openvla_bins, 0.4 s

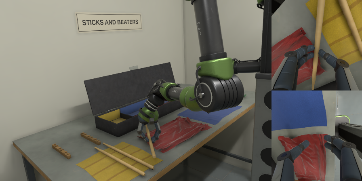R 375 100 1172, 8 97 24, 66 12 -74, 39, tips 0 -29 145, 12 28 147, -12 28 147. L 64 220 982, 8 97 23, -100 8 -3, 9, tips 0 12 145, 12 -13 146, -12 -13 146. Base. Camera 1295, -8 -97 -24

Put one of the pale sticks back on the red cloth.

128 128 128 128 128 128 80 128 128 128 128 128 128 128 128 128 147 123 140 132 178 140 0 128 128 128 128 128 128 128 128 128 128 128 128
